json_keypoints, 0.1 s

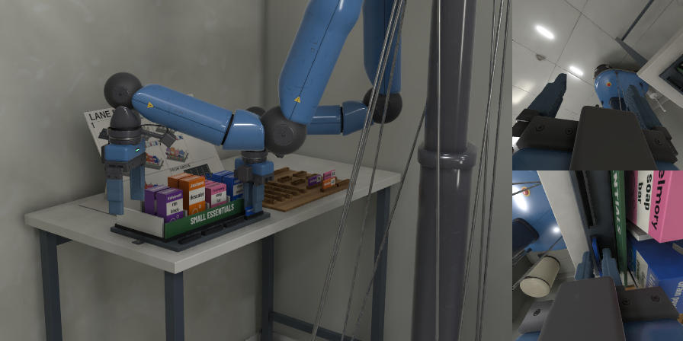R 362 -155 34, 2 -2 -100, 91 -40 3, 18. L 495 328 175, 0 0 -100, 0 -100 0, 94. Base. Camera -153 1758 640, 25 -94 -25, -97 -26 0
{"right": {"points": [359.1, -153.1, 153.9, 344.6, -147.4, 33.4, 379.1, -162.6, 34.4]}, "left": {"points": [494.8, 327.7, 295.1, 495.1, 270.8, 175.0, 495.0, 384.8, 175.2]}, "base": [0.0, 0.0, 0.000]}

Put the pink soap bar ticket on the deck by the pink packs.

{"right": {"points": [358.3, -153.9, 172.0, 344.0, -148.1, 51.5, 378.5, -163.3, 52.6]}, "left": {"points": [494.1, 327.7, 295.4, 494.5, 270.9, 175.3, 494.5, 384.9, 175.5]}, "base": [-0.2, 0.2, 0.000]}
